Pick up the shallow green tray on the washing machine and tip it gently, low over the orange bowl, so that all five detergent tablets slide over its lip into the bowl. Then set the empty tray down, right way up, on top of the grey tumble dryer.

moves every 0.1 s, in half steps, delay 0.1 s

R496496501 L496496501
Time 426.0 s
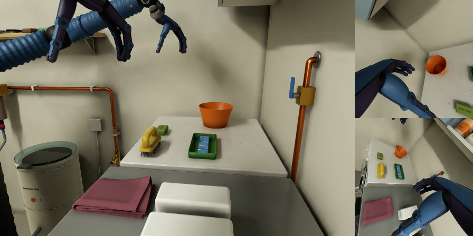C516 R458501372500600500581500559116t515473639i523611642m506611642r489611637e422508252 L496499520500600500419500441116t515527639i523389642m506389642r489389637e361482540

R500502500502496499500t500503501i500496500m500496500r500496500
R505510496504492499500t500504501i500498500m500499500r500495500
R520524490506484501500t500513504i500493501m500496500
R537538485506474501500t500500501i500498500
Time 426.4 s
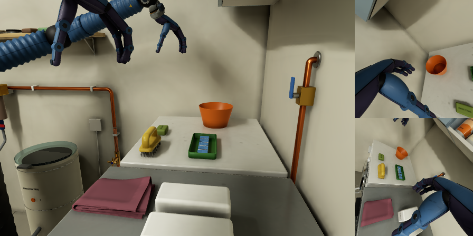C516 R460504371500600503577498564114t515479641i523607643m506608642r490607637e426519254 L495499520500600500419500441116t515527639i523389642m506389642r489389637e361482540

R551546482506466501500t500498500
R559546479504464502500
R563542481501464504500
R565540484500464503500
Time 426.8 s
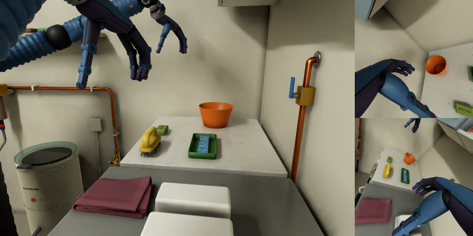C516 R473515367496600506558498581114t515477640i523606642m506606642r489607637e433546261 L496499520500600500419500441116t515527639i523389642m506389642r489389637e361482540

R566538489500464503500
R567540493498464504500
R569538496498466504500
R567538500498466504500
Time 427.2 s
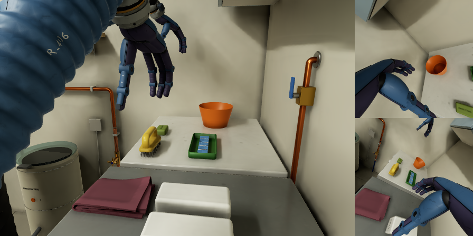C516 R488524365492600503535500594114t515477640i523606642m506606642r489607637e434549263 L495499520500600500419500441116t515527639i523389642m506389642r489389637e361482540

R560536508498466504500e511456502
R553530511498468504500e528480524
R548528514498472504500e544528552
R551532525498470504500
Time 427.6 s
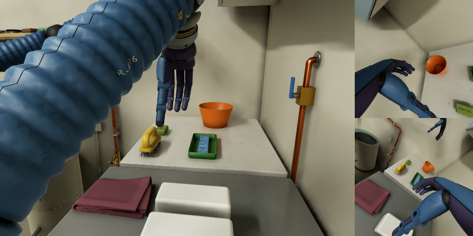C516 R500532367488599499512502599114t515477640i523606642m506606642r489607637e440546268 L495499520500600500419500441116t515527639i523389642m506389642r489389637e361482540

R555536534498466504500
R554536542498464504500e559542593
R550536548498464504500e552514581
R544534552498464504500e547492570
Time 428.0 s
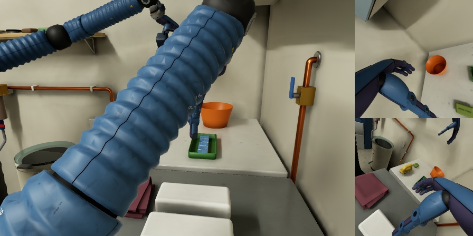C516 R512540375484599495486503599114t515477640i523606642m506606642r489607637e452553286 L496499520500600500419500441116t515527639i523389642m506389642r489389637e361482540

R540534558498464504500e544488570 L494496499
R539534566500464503500e543480572
R537536570500464503500e541472572 L497496500
R530534575500466503500e539468573
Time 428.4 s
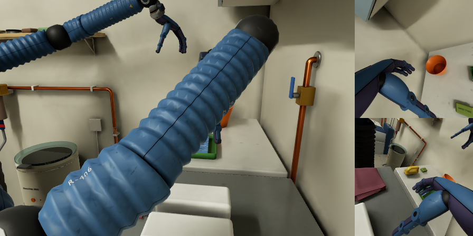C516 R521549388483598489460503591114t515477640i523606642m506606642r489607637e461548301 L496499520500600500419500441116t515527639i523389642m506389642r489389637e361482540

R527534580501466502500e538476582
R523534585501466502500e538474589
R519532590500468500500e534476594 L496496501
R515530591500468500500e531478599
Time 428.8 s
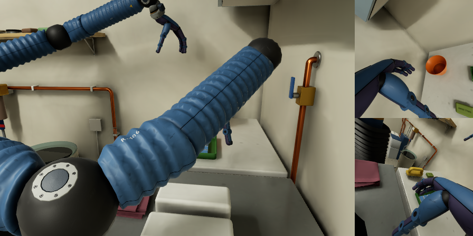C516 R527557406484598485438502579114t515477640i523606642m506606642r489607637e469542318 L496499520500600500419500441116t515527639i523389642m506389642r489389637e361482540

R512530593501468502500e528472601
R508530596501470502500e524468604
R504528596502470499500e521476609
R501528599502470499500e514478614
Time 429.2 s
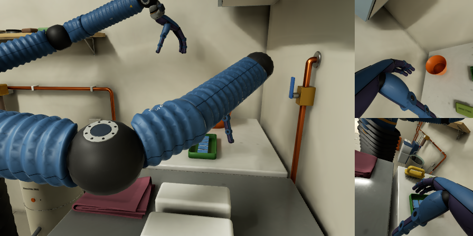C516 R530564426486598483422500563114t515477640i523606642m506606642r489607637e474536338 L496499520500600500419500441116t515527639i523389642m506389642r489389637e361482540

R498526598502472499500e511480619
R496526600502472499500e505478625
R494526599502470499500e500480632
R492524598502470499500e491486633
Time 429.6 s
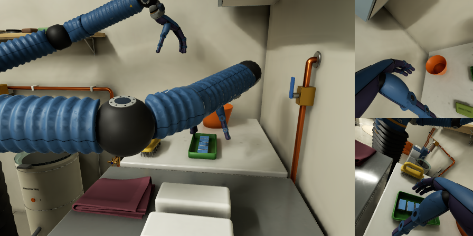C516 R530571447490598481410499544114t515477640i523606642m506606642r489607637e475531362 L496499520500600500419500441116t515527639i523389642m506389642r489389637e361482540

R490524594502470499500e485484635
R489522586502468499500e479470633
R489518570502470499500e474458623
R492508540502478499500e479464593
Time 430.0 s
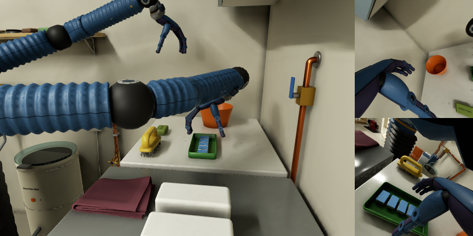C516 R529577465494598480403498523114t515477640i523606642m506606642r489607637e472524386 L496499520500600500419500441116t515527639i523389642m506389642r489389637e361482540

R495502516500486500500e481480561
Re488494538
L499498498
hold
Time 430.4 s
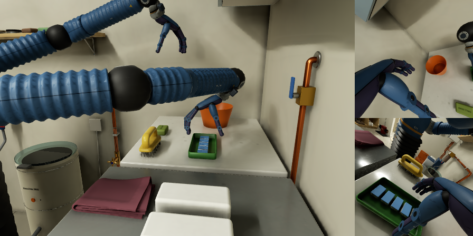C516 R529578467495598480401498517114t515477640i523606642m506606642r489607637e470520391 L496500520500600500419500441116t515527639i523389642m506389642r489389637e362482540

hold
L494494502
hold
R495494496
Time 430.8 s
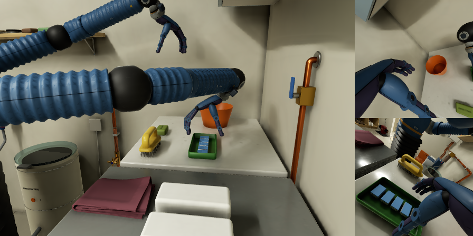C516 R529577467495598480401498517114t515477640i523606642m506606642r489607637e470520391 L496499520500600500419500441116t515527639i523389642m506389642r489389637e361482540

R492492496
hold
hold
hold
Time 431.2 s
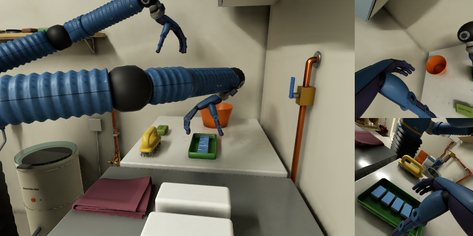C516 R528577467495598480401498517114t515477640i523606642m506606642r489607637e471520389 L496499520500600500419500441116t515527639i523389642m506389642r489389637e361482540

hold
R496508501500498500500
R496522501
R496536501499498498500
R497542500500498497500t500503501i500499500m500498500r500498500
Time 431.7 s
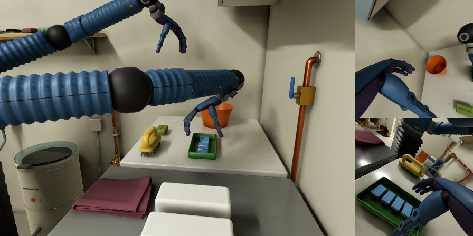C516 R528580467495598480401498516114t515477640i523606642m506606642r489607637e470522390 L496499520500600500419500441116t515527639i523389642m506389642r489389637e361482540

R496534501t500506501i500495500m500495500r500495500
R496518498t500509501i500492500m500492500r500492500
R494506499t500509503i500490500m500490500r500490500
Rt500509503i500500501m500500501r500495500
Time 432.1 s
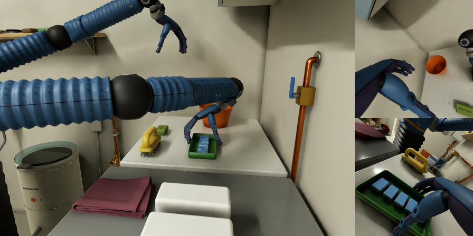C516 R528587467496598480401499515105t515481640i523601642m506601642r489601637e471525390 L496499520500600500419500441116t515527639i523389642m506389642r489389637e361482540

Rt500521506i500495501m500498500r500499500
Rt500531506i499488501m500494500r500497500
Rt500536505i499480500m500489499r500494501
Rt500534504m500488499
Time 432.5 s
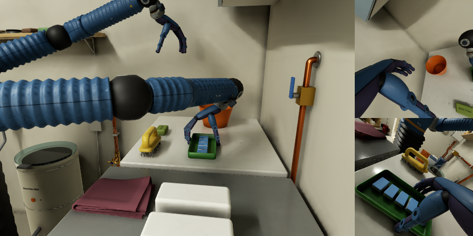C516 R528587467496598480401499515099t515487644i523601643m506601642r489601637e471525390 L496499520500600500419500441116t515527639i523389642m506389642r489389637e361482540

R494498499
R496490501r500494500
R497476502498504501500i499479500r500493500
R500456510500512500500e491486534
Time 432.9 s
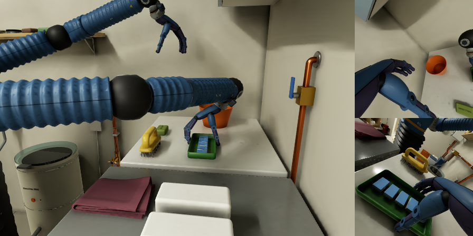C516 R528586467496598480401499515097t515489644i523601643m506601642r489602637e471525390 L496499520500600500419500441116t515527639i523389642m506389642r489389637e361482540

R502442516500520500500t501532504
R505438521500528500500
R506452525500534500500
R509460528500536500500
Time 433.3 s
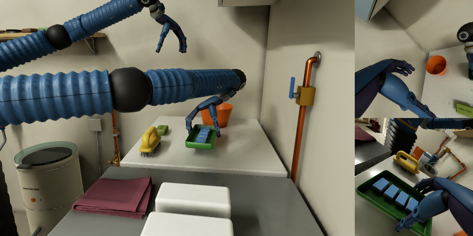C516 R530576471492598481405499532098t514488644i523601643m506601642r489602637e469520394 L495499520500600500419500441116t515527639i523389642m506389642r489389637e361482540

R509464528500538500500
R507464527503538500500
R505464526504536499500t501531505r501492501
R506466525506534498500
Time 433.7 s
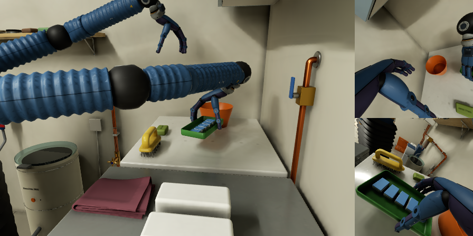C516 R532569478487598485418498556098t514488644i523601643m506601642r489602637e469519394 L496499520500600500419500441116t515527639i523389642m506389642r489389637e361481540

R506466525508536497500e502492496
R506468525509536496500e505490484
R505466524509534496500e505492479
R505468524510534497500e504496475
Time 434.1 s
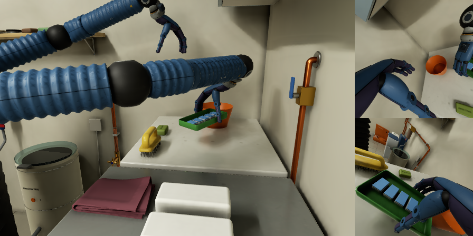C516 R535564484486599493435496576099t514487644i523601643m506601642r490601637e471515387 L496499520500600500419500441116t515527639i523389642m506389642r489389637e361481540

R503468525512536496500
R503468525511536494500t502531505m500488500r500493501
R503464525511534492500
R503468525511534492500
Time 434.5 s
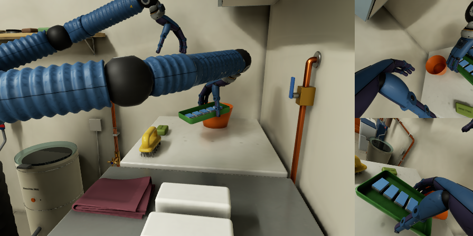C516 R537558490489599504456492590099t515487643i523600643m506601642r490601638e473513377 L496499520500600500419500441116t515527639i523389642m506389642r489389637e361482540

R503470525511534492500
R503470528510534490500e501484477
R505472526507534490500
R503472525507534490500
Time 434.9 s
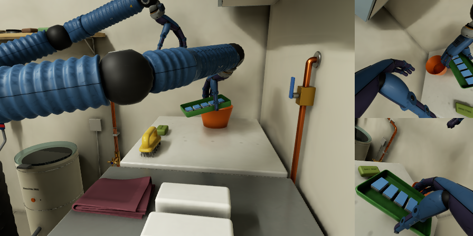C516 R539553496498599513480487597099t515486643i523600643m506601642r490601638e473508369 L496499520500600500419500441116t515527639i523389642m506389642r489389637e361481540

R503474525507534490500
R503474528508534487500
R501474529508534487500e494464502
R500474527505534486500
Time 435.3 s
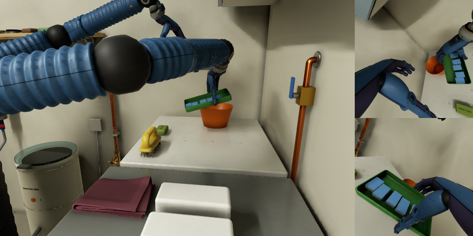C516 R541548501509598517504483598099t515486643i523600643m506601642r490601638e472501365 L496499520500600500419500441116t515527639i523389642m506389642r489389637e361482540

R500472527505534486500
R501474529504532485500
R501476529504532485500t502531505
R501476529503534483500e474432552
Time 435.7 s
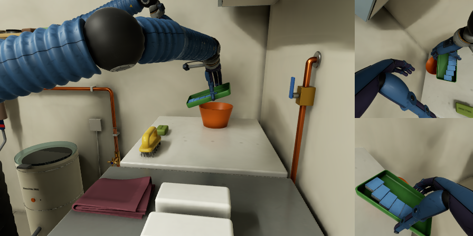C516 R543544507523596516525478594099t515486643i523600643m506601642r490601638e469488368 L496499520500600500419500441116t515527639i523389642m506389642r489389637e361482540

R500476527501532484500e470436557
R500474527499532481500e474456559
R499476526499530478500t500530505e483480555
R499478523499526476500e490498547
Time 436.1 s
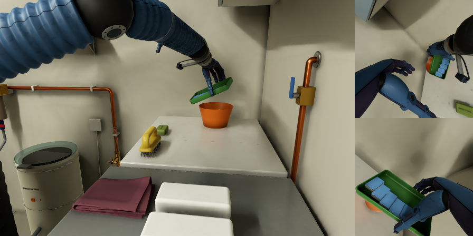C516 R545540513538592509544473586099t516486643i523600643m506601642r490601638e463475378 L495499520500600500419500441116t515527639i523389642m506389642r489389637e361481540

R499478518498520477500e496512535
R497482512499514481500e503520528
R495482506498506487500e503516518
R494490502500502493500e504516512
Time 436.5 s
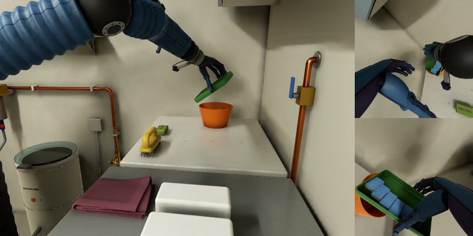C516 R546536516552585503550467580100t516486643i523600643m506601643r490601638e462476381 L496499520500600500419500441116t515527639i523389642m506389642r489389637e361481540

R496494501
L497496500
hold
hold
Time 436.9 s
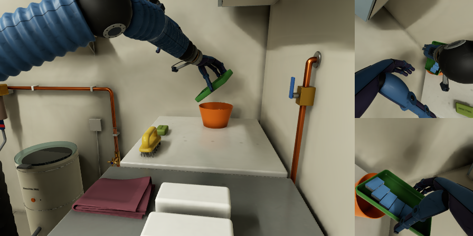C516 R546536516554584503550466580100t516486643i523600643m506601643r490601638e463476381 L496499520500600500419500441116t515527639i523389642m506389642r489389637e361482540

Rt499529505 L496496501
hold
R498496501
R497496502
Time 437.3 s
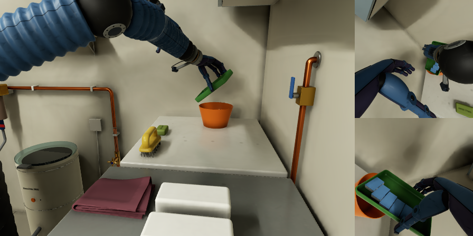C516 R546536516554584503550466580100t515486643i523600643m506601643r490601638e463477381 L496499520500600500419500441116t515527639i523389642m506389642r489389637e361482540

hold
hold
hold
R501490502498500494500
R508486507498500487500
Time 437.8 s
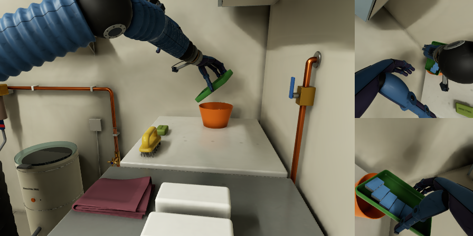C516 R546536516554584503550466580100t515486643i523600643m506601643r490601638e463477382 L496499520500600500419500441116t515527639i523389642m506389642r489389637e361482540

R516484515496500478500e504526529
R523484521495500469500e508540531
R524484522494500462500e506540535
R523488521495500459500e502534540
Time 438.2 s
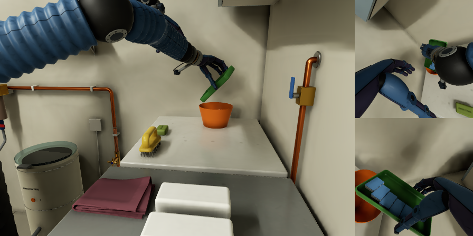C516 R552532519568573500543460581100t515486643i523600643m506601643r490601638e463481386 L496499520500600500419500441116t515527639i523389642m506389642r489389637e361481540

R521490522496500461500
R518492521494500462500
R515500521493500460500
R511502522493500460500
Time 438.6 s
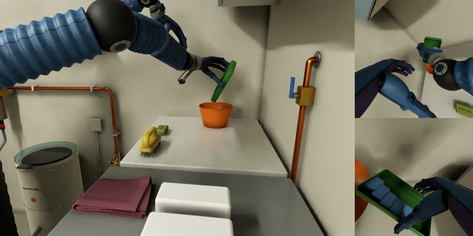C516 R558531524586551497530453583100t515486643i523600643m506601643r490601638e463486392 L496499520500600500419500441116t515527639i523389642m506389642r489389637e361481540

R508504521494500462500e506560538
R507502520494500462500e508568534
R501508519494500462500e502560536
R496504518495500464500e497548540
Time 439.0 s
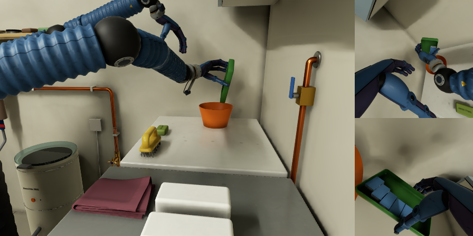C516 R561531528597525495517451585100t515486643i523600643m506601643r490601638e464496398 L496499520500600500419500441116t515527639i523389642m506389642r489389637e361481540

R490502517494500465500e494540539
R485502513494500465500e498548531 Le506506495
R474506509495500466500e503558525
R465516506495500466500
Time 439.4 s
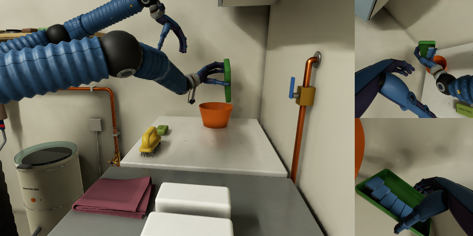C516 R559531531600500495504451587100t515486643i523600643m506601643r490601638e465504402 L495499520500600500419500441116t515527639i523389642m506389642r489388637e361482540

R456506505495500466500t501529505i498479500m499489500r500494501
R445510503495500466500e499540513
R443514500493500468500e505552506
R449514498496500471500e501542512
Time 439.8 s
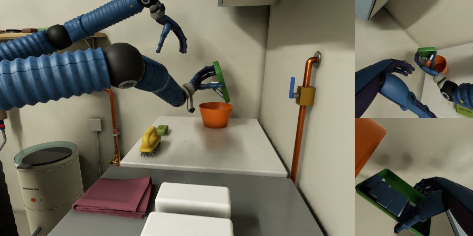C516 R550533532597476495493455589099t515486643i523600643m505601643r489601638e466510402 L496499520500600500419500441116t515527639i523389642m506389642r489389637e361481540

R463512500496500478500e497530517
R478504501498500484500e495520516
R490502500
hold
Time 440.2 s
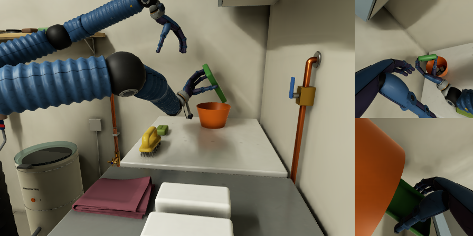C516 R543536532592462497486459590099t515486643i523600643m505601643r489601638e466513403 L496499520500600500419500441116t515527639i523389642m506389642r489389637e361481540

hold
R497496500
hold
R497492500501500504500
R498484497502502513500
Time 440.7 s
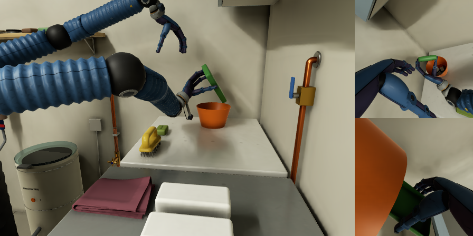C516 R543536532592462496487459590099t515486643i523600643m505601643r489601638e466513403 L496499520500600500419500441116t515527639i523389642m506389642r489389637e361481540

R496474488502502523500
R495470479505504531500
R495468466508506534500e508476467
R495472459507508537500
